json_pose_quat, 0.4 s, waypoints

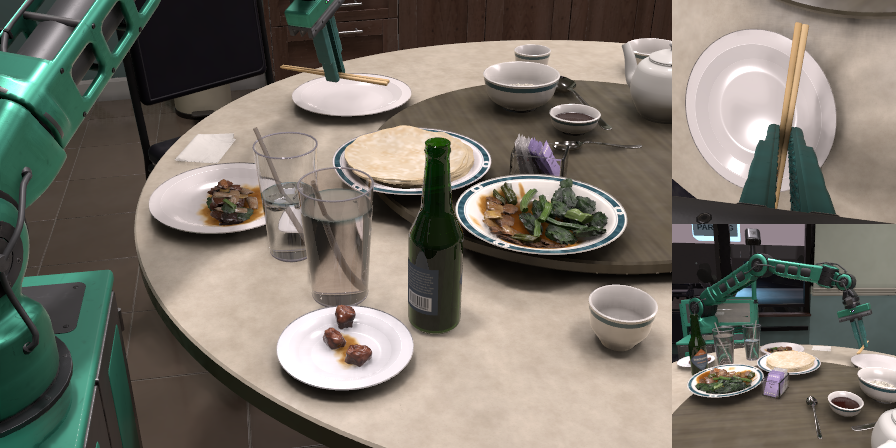R 709 708 86, 20 26 -94, -58 -74 -33, 11. Camera 541 -751 589, 9 87 -49, 99 -13 -4
{"arm": {"position": [0.709, 0.708, 0.086], "rotation": [0.158, -0.932, 0.321, -0.055], "gripper": 0.011}}

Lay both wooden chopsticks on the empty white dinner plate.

{"arm": {"position": [0.728, 0.731, 0.036], "rotation": [0.164, -0.931, 0.322, -0.057], "gripper": 0.008}}
